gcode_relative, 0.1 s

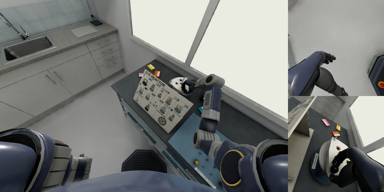R 570 -294 983, 0 -1 -100, 92 39 0, 28, tips 15 25 124, 24 68 126, 6 68 125, -10 40 66, -21 38 58. L 29 467 594, -38 -44 -81, -38 -72 57, 96, tips 15 12 123, 21 -106 124, 4 -106 125, -13 -107 122, -28 -104 102. Base. Camera 104 3 1571, 57 2 -82, 4 -100 0

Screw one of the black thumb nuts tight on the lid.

T1 G91 G1 X0.0 Y0.0 Z0.0 A0.0 B0.1 C11.9 S27.4
T1 M100 (little) -0.4 1.2 1.2
T2 G91 G1 X0.0 Y-0.3 Z0.3
